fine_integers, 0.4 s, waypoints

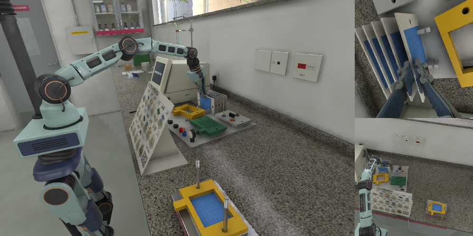R 784 212 120, 34 6 -94, -93 -15 -34, 7. Base. Camera 268 -865 498, 27 87 -41, 95 -32 -7
78360,21154,11969,-21731,18483,-3151,661,0,0,0

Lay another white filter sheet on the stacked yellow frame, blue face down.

78360,21154,15469,-21610,18287,-3340,78,10,20,8
